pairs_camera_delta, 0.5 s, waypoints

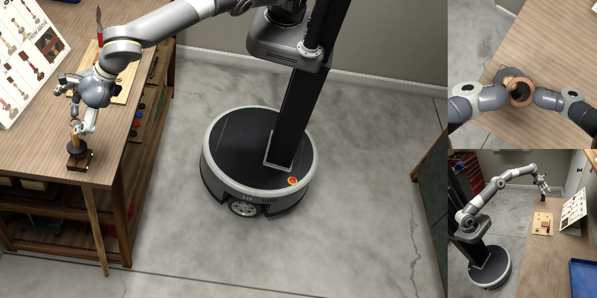R -403 -77 1160, -59 61 53, -35 -78 52, 23, tips 0 -26 158, 30 102 173, 0 20 160, -30 105 172. Base. Camera 1914, 12 -62 -77

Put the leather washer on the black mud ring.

position x=-6 y=+15 z=-5 rotation rx=-0.5 ry=-2.3 rz=-2.8 grip=-15 thumb thumb_x=+0 thumb_y=+4 thumb_z=-1 index index_x=+0 index_y=+0 index_z=+0 middle middle_x=+0 middle_y=-6 middle_z=-3 ring ring_x=+0 ring_y=+6 ring_z=-4 | base forward=+0 left=+0 turn_left=+0.0
